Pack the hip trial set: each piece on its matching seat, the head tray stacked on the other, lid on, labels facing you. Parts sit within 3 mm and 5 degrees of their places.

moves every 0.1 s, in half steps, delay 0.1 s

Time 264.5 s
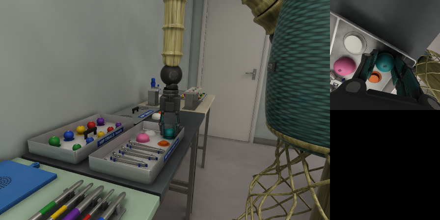C515 R509573441501600500599499489046e517396441

R500512500
hold
R500502500
hold
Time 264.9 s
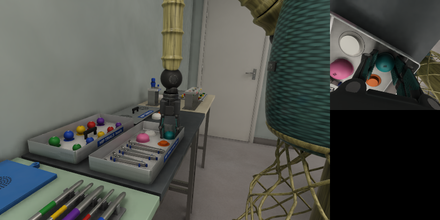C515 R509575441500600500599500489046e516397441

hold
hold
R500502500502500501507
hold
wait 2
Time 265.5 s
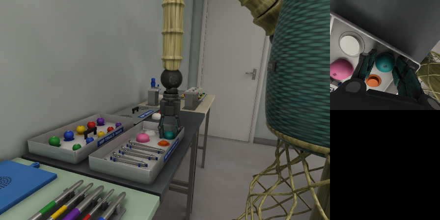C515 R509576441500600501599500489053e516398440

hold
hold
hold
R500488500
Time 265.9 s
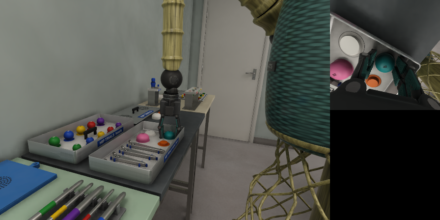C515 R509576441500600501599500489053e516398439

R500474500
R503450499
R501432503500498500511
R493430528498490499500
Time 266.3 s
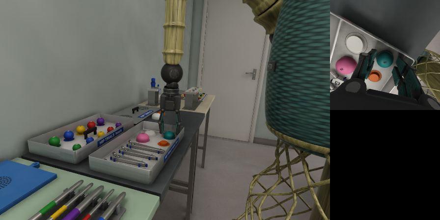C515 R509566441500600501599500490059e523389441

R485440557498482499500
R479462583498474499500
R477482593500468500500e523490600
R477494593500464500500
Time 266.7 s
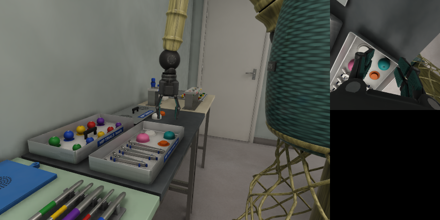C515 R506557454500600500600500505064e530382454

R477498593500464500500
R476500595502464501500
R478502596502464501500
R478500596502466501500
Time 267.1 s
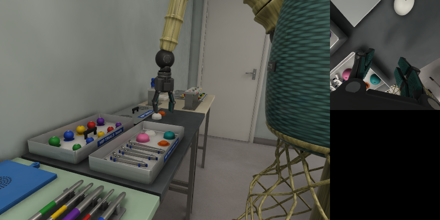C515 R500557477500600500594500535064e535384481

R477500598500466500500e535520606
R476500595500464500500e540526606
R477504593502466501500e537530598
R479508585502470501500e530532584
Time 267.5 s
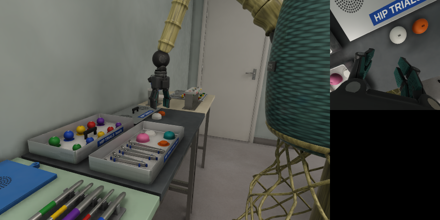C515 R496557496500600499583500555064e542388499

R480514573502474501500e524534570
R484520555502484501500e510532547
R491524536500494500500e498526526
R496520518e491516509
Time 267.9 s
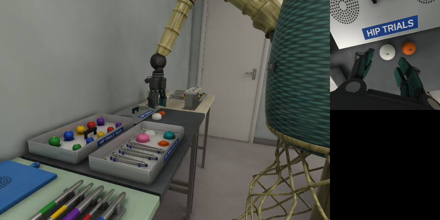C515 R492561511500600500574500568064e547396517

R500512504502500501500e491508500
Re494502495
R499500497
hold
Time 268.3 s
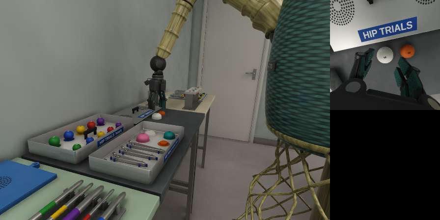C515 R492563512500600500574500568064e546398517

hold
R501500498
hold
hold
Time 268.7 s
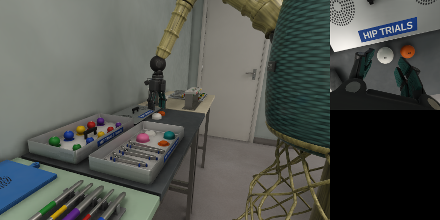C515 R492563512500600500574500568064e546398517

hold
R500510500
R502524501
R502540501
R500548500
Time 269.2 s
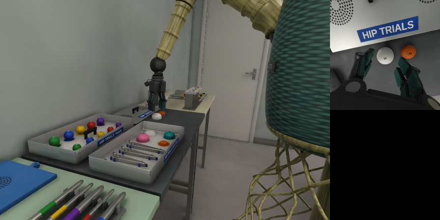C515 R492565512500600500574500568064e544399516

R498544499
R501532498
R501520498
R501512498
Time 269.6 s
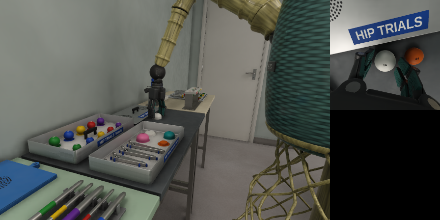C515 R492575512500600500574500568064e538405515

hold
R500500500
R500498500500500500487
hold
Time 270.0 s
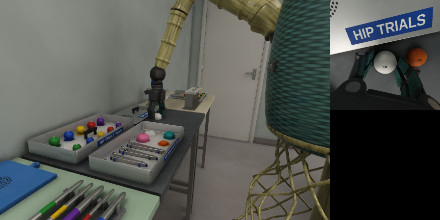C515 R492576512500600500574500568064e537407515

hold
hold
hold
hold
R501486498
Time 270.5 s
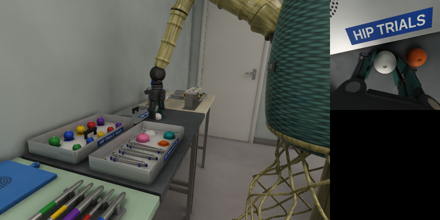C515 R492576512500600500574500568054e537407515

R501470498
R501444498e539464510
R502426492500502500500
R499424466500514500500
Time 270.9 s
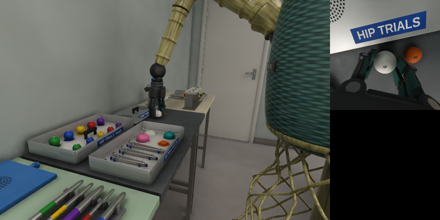C515 R492570512500600500574500568054e541402516

R496438440501528498500
R495460420501534498500
R495478415500538500500
R496492416500540500500e465480421
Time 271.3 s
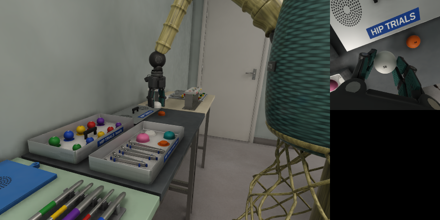C515 R491556498500600501586500551054e541389500

R494498417500538500500e464486423
R494500412498538499500e464490418
R495500411498538499500e467490413
R495500411500538500500e470492414
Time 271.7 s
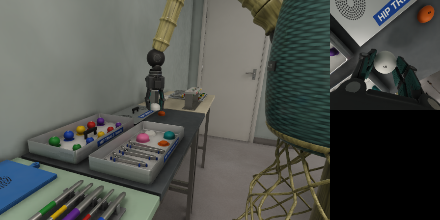C515 R490556480500600500597500524054e533386481

R495500413500538500500e475494414
R494502417500538500500e479498416
R494504417500536500500
R496510422500532500500
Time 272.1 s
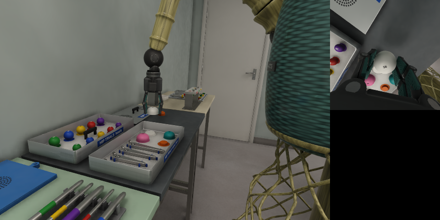C515 R489556464500600501600500499054e529385467

R496514431498524499500
R497520452498514499500
R497522470499506502500
R500518487
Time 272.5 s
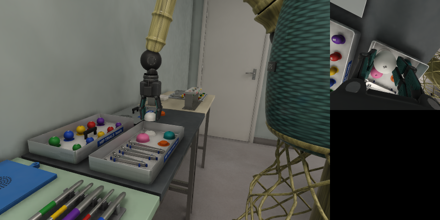C515 R488560449501600500598500480054e523388451

R500510496
R500504500
hold
hold
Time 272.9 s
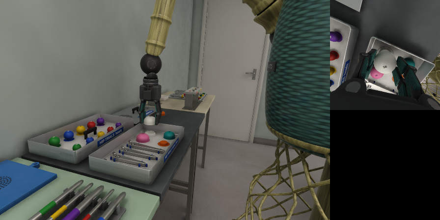C515 R488562448500600500598500480054e522389451

hold
hold
R500510500
R500526500
R500542500
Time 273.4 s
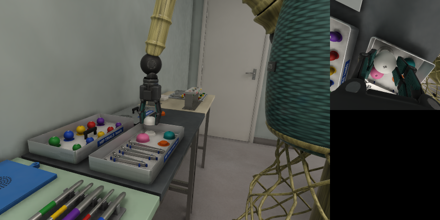C515 R488563448500600500598500480054e522390451

R500548500
R500542500
R501530498
R501518498
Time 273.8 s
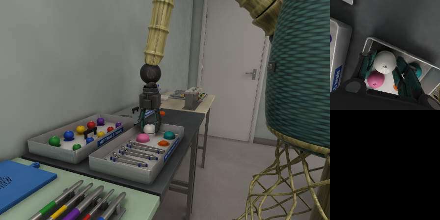C515 R487572448500600500598500480054e516398450

R501510498
R500504500
R500502500
hold
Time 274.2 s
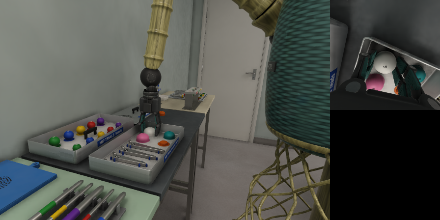C515 R487575448500600500598500480054e514400449

hold
hold
R500502500500500500507
hold
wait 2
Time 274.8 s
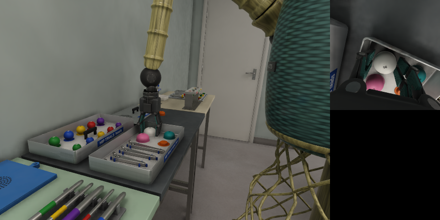C515 R487576448500600500598500480061e514400449

R501498498
hold
hold
hold
R500488500
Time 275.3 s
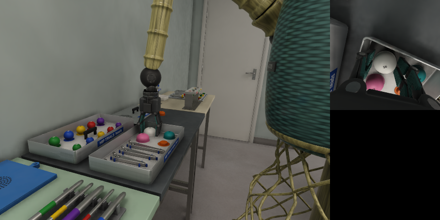C515 R487575448500600500598500480061e514400449

R500472500
R500448500
R501430503500500500495
R506430525498490499500e549444542
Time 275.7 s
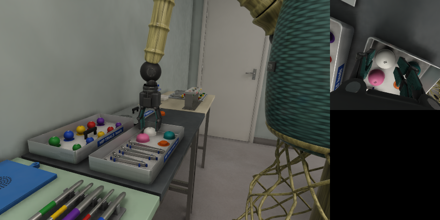C515 R487568448500600500598500480061e518395450

R507442550498478499500e545456568
R507464568500470500500e534474577
R508484571501466498500
R510494567501464498500
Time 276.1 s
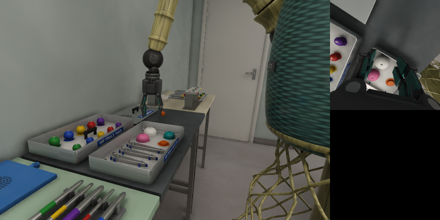C515 R489557461500600500600500500056e528385465

R509496564500462500500
R511498565500462500500
R510500567500464500500
R510500567500466500500
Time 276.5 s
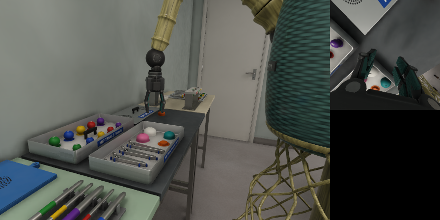C515 R491556473500600500597500525056e532386477

R508500566500466500500
R509500564502464501500e531510573
R509500564502464501500e534510572
R508498566500464500500e535512570
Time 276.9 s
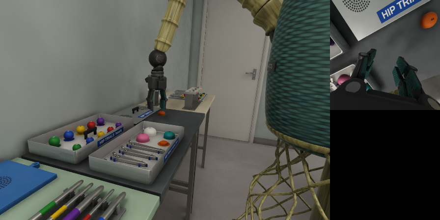C515 R493557489500600500585500552056e540388497

R508498566500464500500e537512569
R509500564500464500500e541516571
R509500564500464500500e544518570
R509500564502464501500e546520569
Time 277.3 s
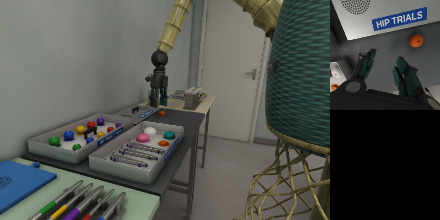C515 R495556502500600499570500571056e546390509

R509500564502464501500e547522567
R508502566500464500500
R508504566500464500500
R511508565500468500500
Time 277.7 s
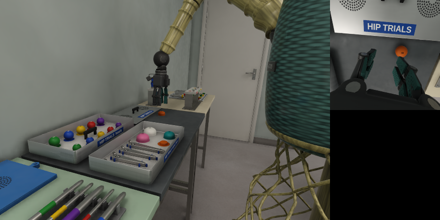C515 R497557516500600499549500587056e557396525

R510512563502472501500
R507518550502482501500e523530540
R503522535500492500500
R502520519
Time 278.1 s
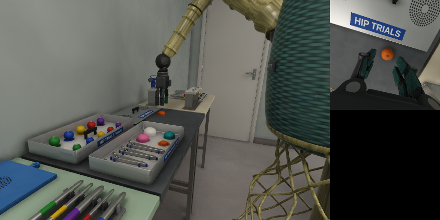C515 R499561529500600499532501595056e566404538

R501512507
R500504500503500499500
R501500498
hold
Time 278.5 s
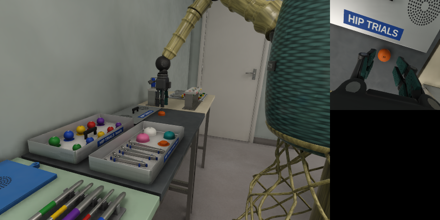C515 R499563530501600500532500595056e565405538

R501500498
hold
R499498497
hold
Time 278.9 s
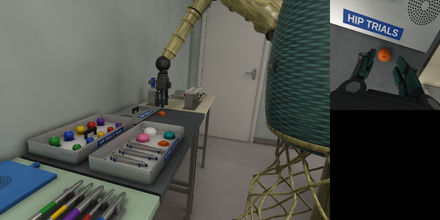C515 R499563530501600500532500595056e565405538

hold
R499510497
R498524495
R498540495
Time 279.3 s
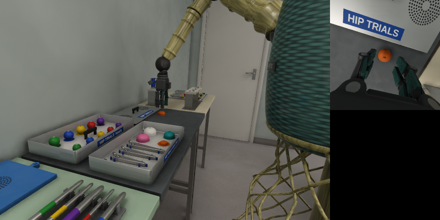C515 R499565530501600500532500595056e562406537

R499548497
R502544501e478530505
R502534501499500502500e487524505
R503520499e490514502
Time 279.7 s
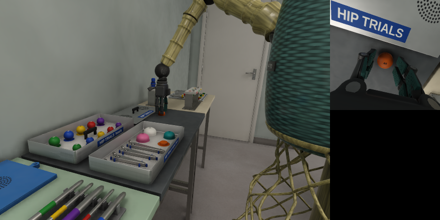C515 R498574530501600500532500595056e558410537

R499510497
R499504497
hold
hold
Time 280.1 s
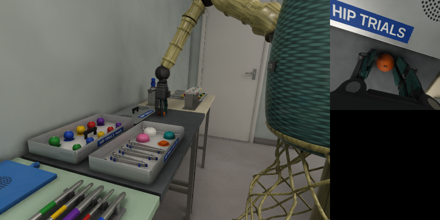C515 R498576530500600500532500595056e556413537

R500498500500500500483
hold
hold
hold
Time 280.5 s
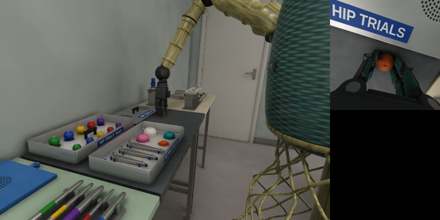C515 R498576530500600500532500595042e556413537

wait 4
R501498498
hold
hold
R501486498
R501468498
R502442496
R501422489e546454498
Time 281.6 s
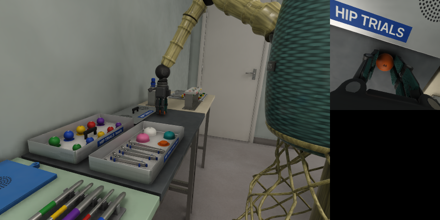C515 R499573530500600500532500595042e558410537

R501422456e530446479
R503438421e501444456
R503464397e471450437
R505482389e454460431
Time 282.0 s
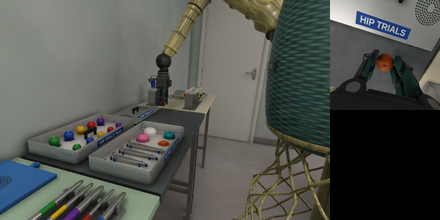C515 R499558521499600500532500595042e563399532

R507496385e444468424
R507500385e442472418
R507500385e443476412
R505498385e444476408
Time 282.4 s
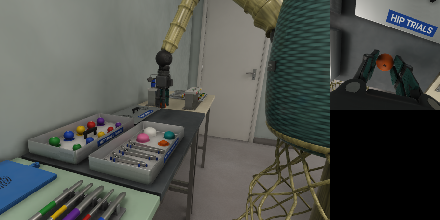C515 R500556494500600500532500595042e548389509

R505498385e445480402
R505500385e450482398
R504500386e457486397
R504498386e461488397
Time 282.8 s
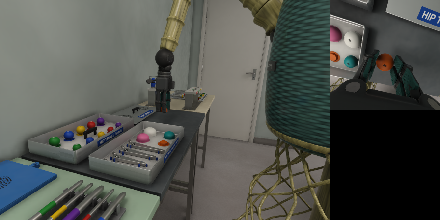C515 R501556472500600500532500595042e539385492

R505498385500500500500e468490397
R504500386
R505502389
R504504395
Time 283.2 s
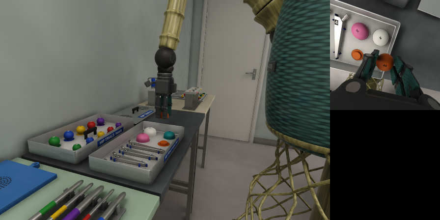C515 R502556448500600501532499595042e531383467

R504508409
R504514424
R501520447
R501524467
